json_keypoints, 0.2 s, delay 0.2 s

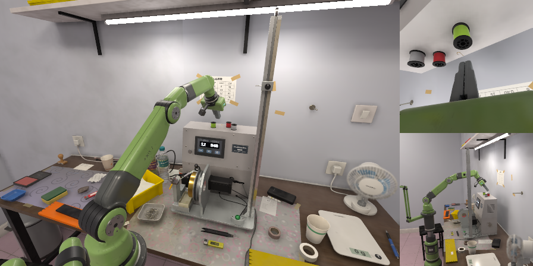R 567 342 403, 52 29 -80, -49 87 0, 0. Camera 45 -399 666, 45 82 -36, 88 -48 0
{"arm": {"points": [504.9, 307.3, 499.8, 571.9, 333.4, 403.3, 562.1, 350.8, 403.3]}}

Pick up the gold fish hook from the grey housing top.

{"arm": {"points": [515.6, 308.6, 496.9, 588.4, 326.3, 402.6, 581.1, 345.0, 402.6]}}
